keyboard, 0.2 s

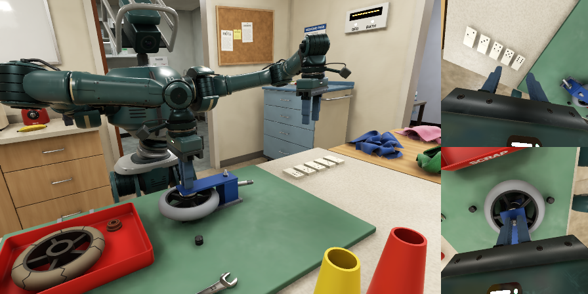R -93 260 532, 0 100 0, -49 0 87, 12. L 271 165 741, 1 100 -1, -70 0 -71, 53. Base. Camera 360, -1 31 95, 100 5 0

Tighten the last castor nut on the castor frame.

R> e25 x5
